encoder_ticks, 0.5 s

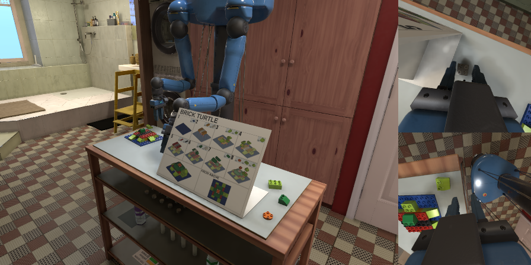R joints -4 -21 126 0 -104 91, 300 -199 71, 1 0 -100, -100 -6 -1, 30. L joints -5 7 91 -10 -67 18, 596 204 67, 53 11 -84, 20 -98 -1, 40. Torso joints 760. Base. Camera 1271 968 554, -71 -60 -36, -65 76 0
2002,1805,3478,2050,865,3079,30,1987,2126,3084,1931,1290,2253,40,760,0,0,2048

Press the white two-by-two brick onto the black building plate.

2002,1805,3477,2050,865,3079,30,1991,2125,3073,1930,1306,2258,40,760,0,0,2048
